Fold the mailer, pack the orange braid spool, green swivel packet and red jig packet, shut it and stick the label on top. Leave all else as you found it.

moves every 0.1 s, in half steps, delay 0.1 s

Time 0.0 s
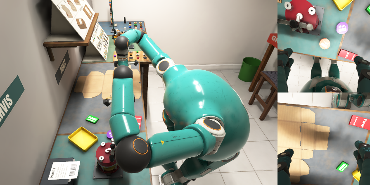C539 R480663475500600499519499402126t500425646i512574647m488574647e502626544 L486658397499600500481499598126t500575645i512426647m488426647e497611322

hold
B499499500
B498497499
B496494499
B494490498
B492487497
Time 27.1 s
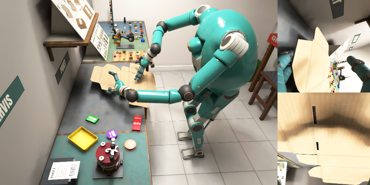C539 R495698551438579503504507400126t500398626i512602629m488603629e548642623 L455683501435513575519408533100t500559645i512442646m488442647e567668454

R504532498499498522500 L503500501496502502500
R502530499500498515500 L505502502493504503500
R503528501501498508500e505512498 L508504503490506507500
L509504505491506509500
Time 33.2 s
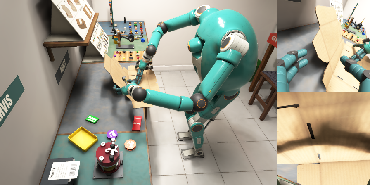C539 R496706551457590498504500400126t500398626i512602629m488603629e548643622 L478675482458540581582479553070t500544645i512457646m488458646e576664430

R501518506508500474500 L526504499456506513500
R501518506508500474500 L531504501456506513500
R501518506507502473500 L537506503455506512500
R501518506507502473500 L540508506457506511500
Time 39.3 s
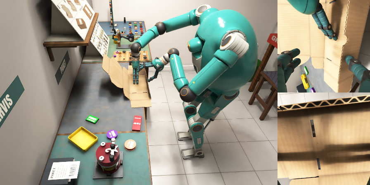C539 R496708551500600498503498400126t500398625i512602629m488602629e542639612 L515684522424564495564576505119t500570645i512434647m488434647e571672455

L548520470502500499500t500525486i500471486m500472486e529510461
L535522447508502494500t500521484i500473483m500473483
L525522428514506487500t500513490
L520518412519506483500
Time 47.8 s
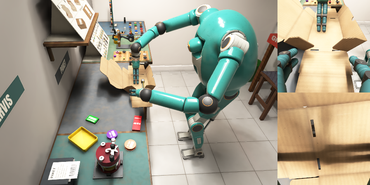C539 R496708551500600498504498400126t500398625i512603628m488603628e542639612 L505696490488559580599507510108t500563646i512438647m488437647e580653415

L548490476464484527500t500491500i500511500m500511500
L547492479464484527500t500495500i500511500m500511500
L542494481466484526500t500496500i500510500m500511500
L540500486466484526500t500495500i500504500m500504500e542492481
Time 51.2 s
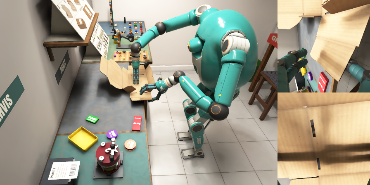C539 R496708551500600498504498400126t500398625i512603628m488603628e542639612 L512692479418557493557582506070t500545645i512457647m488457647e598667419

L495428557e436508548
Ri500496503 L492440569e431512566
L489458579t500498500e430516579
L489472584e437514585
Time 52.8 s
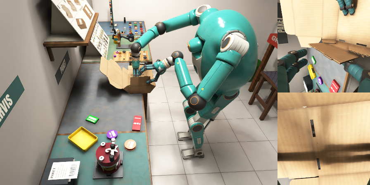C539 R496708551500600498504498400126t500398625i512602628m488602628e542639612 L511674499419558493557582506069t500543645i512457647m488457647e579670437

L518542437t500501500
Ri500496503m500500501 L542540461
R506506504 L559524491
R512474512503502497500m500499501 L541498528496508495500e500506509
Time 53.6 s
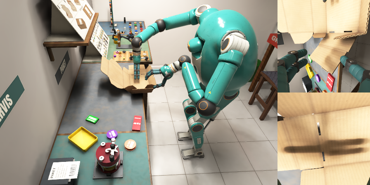C539 R499698556503600497498497400126t500400627i512599631m488602629e543635618 L520677496421562499562579496070t500544645i512457647m488457647e584669430

R502480548485532481500t500499499 L481494546485534481500e446474522
R499484551482536480500i500501499 L479502531484536479500e456468504
R498486554482536480500t500500499 L477504526484536479500
R499488555484536479500 L473504523484536479500
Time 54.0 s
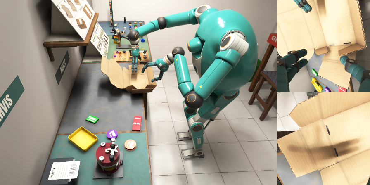C539 R500693565514598484474488404126t500398626i512602629m488602629e546634627 L517674508431572508568568471070t500544645i512457647m488457647e571664437

R499492555484536479500 L471506519484536479500
R496494550482536480500 L471508518486536478500
R497496543482536480500 L472508515487536480500
R498500534484536479500e519502522 L473508514485536481500
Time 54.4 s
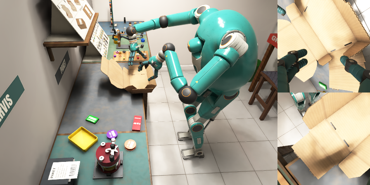C539 R499690576522591466447482417126t500398626i512602629m488602629e551635635 L511676513447583515566552445070t500544645i512457647m488457647e562657438

R496502526485536481500 L477508517484536479500
R496508520483536481500 L478512519484534479500
R495516513482536480500 L479516521484534479500
R493524510482536480500 L480524520485536481500
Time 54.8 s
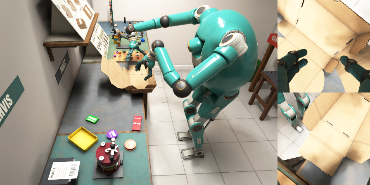C539 R498690582524582448425482437126t500398626i512602629m488602629e555636639 L506678517465592516554534423070t500544645i512457647m488457647e555649442

R491528509483536481500 L480528520485536481500
R491534509483536481500 L482534519484536479500
R492536506483536481500 L484538518484536479500
R495534502485534481500 L487542515485536481500
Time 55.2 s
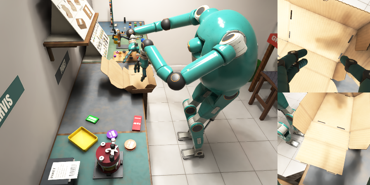C539 R496695584519571432408488462126t500398626i512602629m488602629e558642639 L503684521483598511535517408070t500544645i512457647m488457647e548644451

R495530498486532482500 L490544511486534482500
R501530482486528484500 L494550507487526486500
R504528470488524488500 L497556503491518491500
R505518476494514492500 L498554501
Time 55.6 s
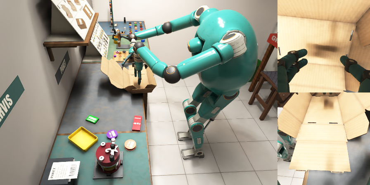C539 R495702582511560421401498485126t500398626i512602629m488602629e562649638 L501694524498600502513502401070t500544645i512457647m488457647e545642461

L500550500
R502500499500500500500 L500540500
R500502500 L500526500500500500500
L500514500
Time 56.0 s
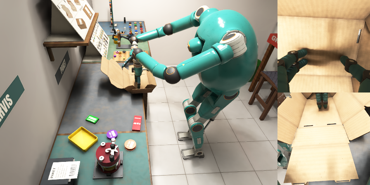C539 R495704579508557419400501492126t500398626i512602629m488603628e563651637 L501704524500600501509501400070t500544645i512457647m488457647e546645463

L501514497
hold
Rm500499500 Lt500500501
hold
hold
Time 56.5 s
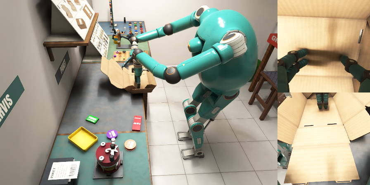C539 R495704579508557418400501492126t500398626i512602629m488602628e563651637 L501704524500600501509501400069t500544645i512457646m488458646e546645463

Lt500500501
R497502499 Li500499501m500498501
Rm500501499
hold
hold
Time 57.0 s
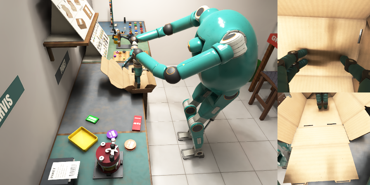C539 R495704579507557418400501492126t500398626i512602629m488601629e563651637 L501704524500600501509501400069t500544646i512457647m488458647e546645464

R503498497m500502499
R508496488m500502498
R507496462500498500500
R504498441m500499500e496504491
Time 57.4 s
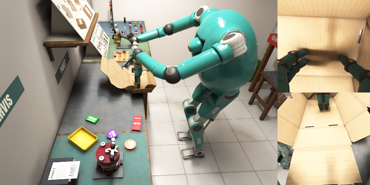C539 R497704577508558419400501491126t500398626i512602629m488603628e564652638 L501704524500600501509501400069t500544646i512457647m488458647e546645463

R501498453e494500492 Lm500497500
hold
Rm500502498 Lt500499500i500498500
Ri500497502
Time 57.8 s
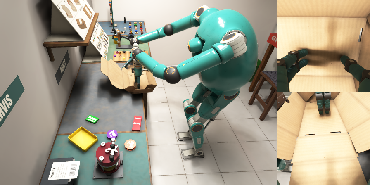C539 R497703570507558419400501492126t500398626i512604627m488600630e564652637 L500704524500600501509501400070t500545646i512458647m488458647e546645463

Rt500504504i500492505m500495503 Lt500498500i500497500
R501498493499498498500t500512510i500485510m500487508
R504496489t500512510i500491506m500487508 Lt500498500m500497501
R501494488500498496500t500505505i500504498m500488508 Li500497501
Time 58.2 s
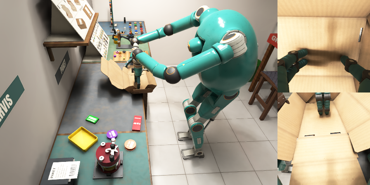C539 R497703570507557418400501492126t500404631i512597632m488592635e564652637 L500704524500600500509500400070t500545646i512458646m488457646e546645463

R500494491t500496497m500488508
R500492489m500488507 Lt500497500i500496501
R500488491500498500500t500496496i500501499m500487507
R499486494501498502500m500487505
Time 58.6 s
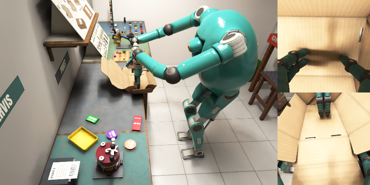C539 R497701568509557418400503491126t500403631i512602629m488580643e563652637 L500704524500600501509501400070t500545645i512458647m488457647e546645463

R498486495t500502501m500501499 Lt500497500
R497488497499500503500t500506505i500498502m500501500 Li500495500
R497488497499500503500
R499488498501500502500t500506504i500495503m500498501
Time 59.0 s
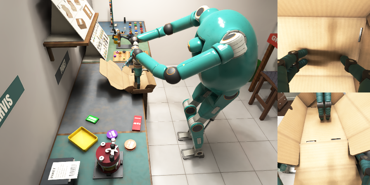C539 R497699568508557418400501491126t500405632i512601630m488577645e563651637 L500704523500600501509501400070t500544645i512457647m488457647e546645463

R499488498501500502500t500503502i500495503
R499490498499500503500
R498492496500500504500t500503502i500496502m500497502
R499492494t500504503i500496502m500496502 Li500499501
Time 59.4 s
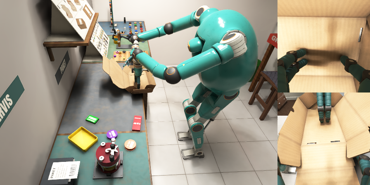C539 R497696567507557418400500491126t500409634i512596633m488574646e564650639 L500704524499600501509501400071t500544645i512455647m488457647e546645463

R500492491499500503500t500505503m500495502 Li500500501m500497501
R500494489499500503500t500505503i500497502m500495502
R500496485t500505503i500496503m500495502 Li500501500
R501496473t500505503i500495503m500495502 Lm500496500
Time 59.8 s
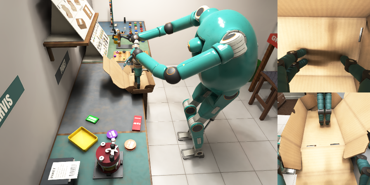C539 R497695566506557418400497491126t500413637i512593635m488569648e564650639 L500704524500600501509501400071t500544645i512455647m488457647e546645463

R504500459i500495503m500495502 Lt500497500i500501500
R505502452m500497501
R504504450500500500500t500503502i500499500m500502499 Lt500496501i500502501
R504504450t500502502
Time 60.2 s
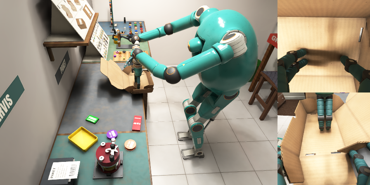C539 R498694558506557418400497491126t500415638i512591636m488565650e564651638 L500704524500600501509501400071t500544645i512455647m488457646e546645463

R504504450i500499500
R502502451t500503502m500501499 Li500502500
R501502453i500499501m500499500e488502483 Lt500496500i500502500m500502500
R501502467t500505503i500498501m500498500e491500491 Lt500493499i500503500m500505500
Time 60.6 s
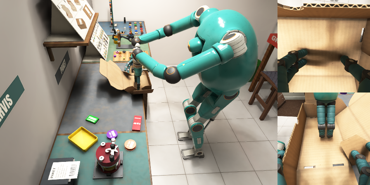C539 R499694549506558418400497491126t500414638i512589636m488568648e562652634 L500704523500600500509500400071t500545646i512459646m488456647e546645463

Re498502495 Lt500491499i500503500m500507500
Lt500493499i500501500m500503500
Lt500497500i500498501m500500501
R497504499 Lt500500501i500496501m500497501
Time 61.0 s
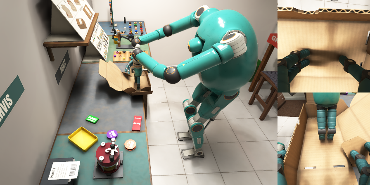C539 R500694547506558418400497491126t500415639i512588637m488566648e561652633 L500704524500600500509500400062t500541645i512463646m488462646e546645463

R495504518t500502501m500505498
R492504541t500499499i500499501m500514494 Lt500501500
R492504556t500496498i500499502m500519491 Li500496500m500497500
R495504557m500517492 Li500496500m500497500
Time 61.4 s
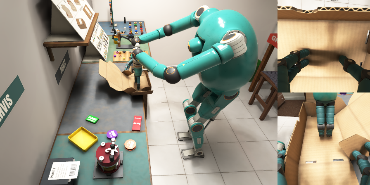C539 R499694552505557418400497491126t500416639i512587637m488573645e562652635 L500704524500600500509500400062t500541645i512462646m488461646e546645463

R494502555t500497498m500510495
R492502556t500498499m500504498
R494500555t500499499 Lt500502501
R496500550t500500501
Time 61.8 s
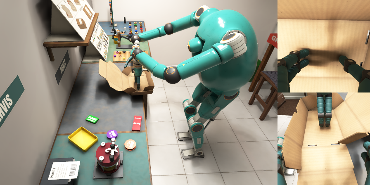C539 R498694564505557418400497491126t500412637i512587639m488586639e564650639 L500704524500600500509501400063t500541645i512462646m488461646e546645463

R497502532t500501501
hold
Lt500502500
R499500498
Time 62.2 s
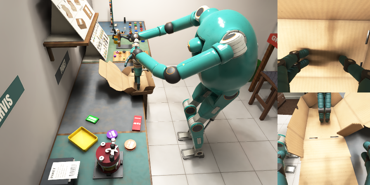C539 R497694570505557418400497491126t500412638i512587639m488586639e565650641 L500704524500600500509500400063t500541645i512461646m488461646e546645464

Rt500497498i500503498m500503498
R497506497500498500500t500489490i500512492m500513492
R493510494500496500500t500486488i500515490m500516490
R492512493501494497500m500513491
R490512493501494497500
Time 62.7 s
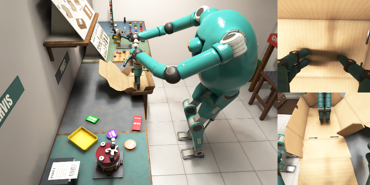C539 R497695569506557418401497490126t500404631i512596633m488596633e564650639 L500704524500600500509500400063t500542645i512461646m488461646e546645463

R490512493
R492512493500496500500t500499499i500501499
R493512494499496498500
R492512493501494497500
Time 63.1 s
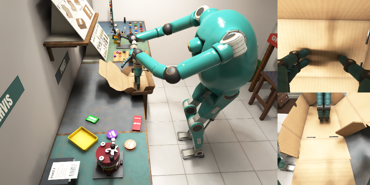C539 R495697568510557419401498486126t500398626i512602629m488602629e561650635 L500704524500600500509500400063t500542645i512461646m488461646e546645463

R490512493
R490512493500496500500
R492512493499496498500
R492512493501496497500
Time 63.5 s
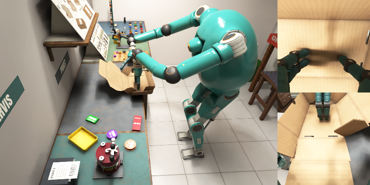C539 R493700566513557419402499483126t500398626i512602629m488602629e558650631 L500704524500600500509500400063t500542645i512461646m488461646e546645463

R492512493501494497500
R491512495
R491512495500496500500
R491512495502496499500
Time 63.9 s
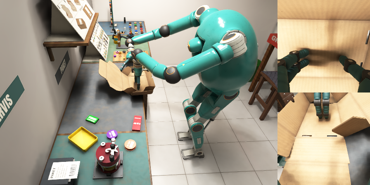C539 R492702565517557420402500479126t500398626i512602629m488602629e553650624 L500704524500600500509500400063t500542645i512461646m488461646e546645463

hold
R497504499500498500500
hold
hold
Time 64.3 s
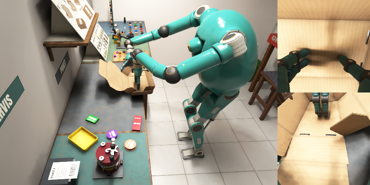C539 R491704564519557420403500477126t500398626i512602629m488602629e552650622 L500704524500600500509500400063t500542645i512461646m488461646e546645463

R512494517500508500500
R525490531501516502500e550508578
R523492527499516503500
R514494507499512503500
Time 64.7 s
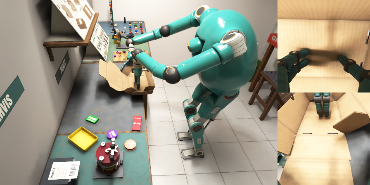C539 R493703567514558420402500483126t500398626i512602629m488602629e557651629 L500704524500600500509500400063t500542645i512461646m488461646e546645464

R506498484
R505500472
R503502477
R500502491
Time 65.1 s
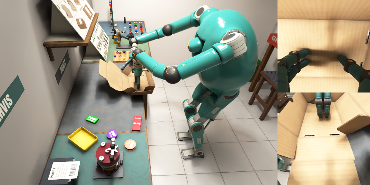C539 R496702565509558419401499488126t500398626i512602629m488602629e561652634 L501704524500600500509500400063t500541645i512461646m488461646e546645464

hold
hold
R500498500t500508508i500490506m500490506
R498494501499500498500t500512510i500487508m500487508
R498492501t500512510i500487509m500487509
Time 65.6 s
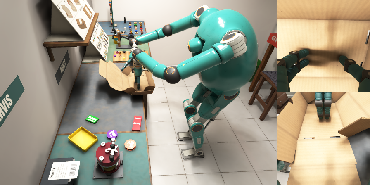C539 R496701564509558419401499488126t500399627i512600630m488601630e561652634 L501704524500600500509500400063t500541645i512461646m488461646e546645464

R497490499t500515511i500488508m500488508
R497490499t500501500i500487508m500488508
R497492497i500486508m500486508
R498492496t500495496i500488506m500487506
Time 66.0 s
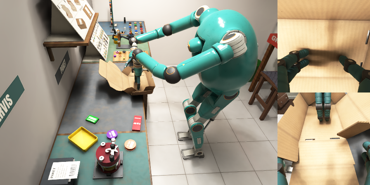C539 R496699564510557419401499488126t500413639i512584641m488585640e561651634 L501704524500600500509500400063t500541645i512461646m488461646e546645463

R498492496i500489504m500488504
R497492497i500490502m500491502
R497492497i500494501m500493501
R498492495i500495500m500494500
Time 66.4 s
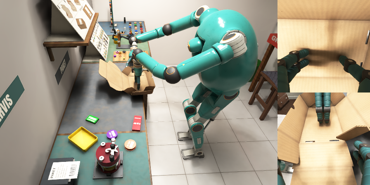C539 R496698564510557419401499488126t500408634i512570647m488570646e561651634 L501704524500600500509500400063t500541645i512461646m488461646e546645464

R498494495i500496500m500495500
R497494493i500496500m500496500
R497494493501500502500t500505503i500499501m500498501
R497496493499500503500t500507504i500499501m500497501
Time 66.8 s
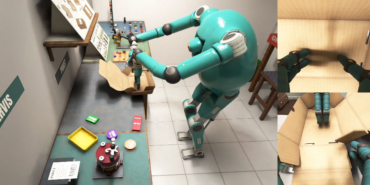C539 R495696563510557419401499488126t500408634i512564647m488564647e560650634 L501704524500600500509500400063t500541645i512461646m488461646e546645464

R497496493499502503500t500513508i500492501m500490501
R497496493499502503500t500515509i500488500m500488500
R497496493
R498498495501500502500t500511506i500492499m500493499
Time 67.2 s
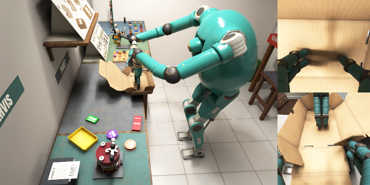C539 R495694561508557418401497488122t500417640i512557648m488555647e560650635 L501704524500600500509500400063t500541645i512461646m488461646e546645463

Rt500511505i500493499m500493499
Rt500510505i500493500m500493500
Rt500508503i500495500
Rt500505501m500497500
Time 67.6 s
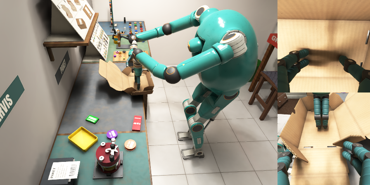C539 R495694561508558419401496488103t500428646i512548647m488547646e560650635 L501704524500600500509500400063t500541645i512461646m488461646e546645463

Rt500503500m500499500
Rt500501499
R497502499t500500499i500500499m500501500
R489502496
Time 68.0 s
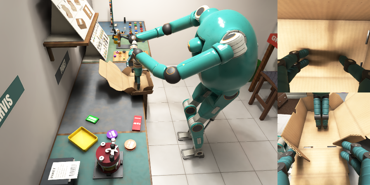C539 R495694561508558419401496488097t500430647i512546647m488544647e560650635 L501704524500600500509500400063t500541645i512461646m488461646e546645463

R480502489i500501500
R484502474t500501500m500501500
R494502461
R502502455t500505501i500515500m500517500
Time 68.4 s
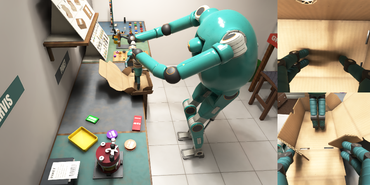C539 R492694558508558419401496488100t500428645i512546647m488545647e558650632 L501704524500600500509500400063t500541645i512461646m488461646e546645463

R506502456t500506500
R509500452e497504493
R510500454e497504493
R513502455498500501500t500501500i500503500e500506491
